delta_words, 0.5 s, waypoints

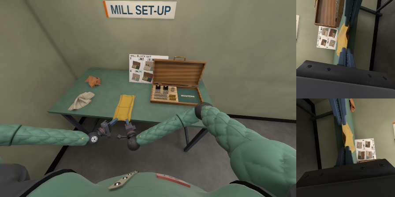R -170 722 413, -37 17 91, -7 -99 16, 3. L -261 722 422, 55 17 82, -10 99 -14, 3. Base. Head 3 47. Camera 1586, 0 74 68, 100 0 0

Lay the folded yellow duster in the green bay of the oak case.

R up 7 away 1 tipnear 3 close 1 L left 1 up 7 away 1 tipnear 2 close 1 B500500500 E501499
